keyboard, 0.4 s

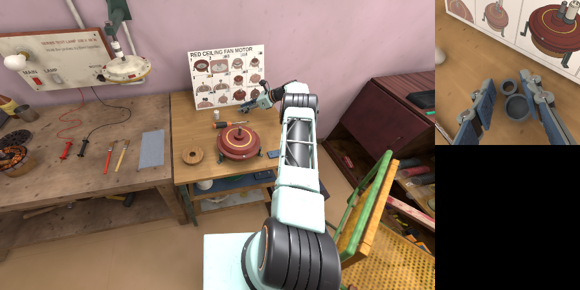R 143 643 784, -68 65 33, 44 1 90, 37. Base. Camera 669, 0 78 62, 100 0 0

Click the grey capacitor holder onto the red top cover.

> x26
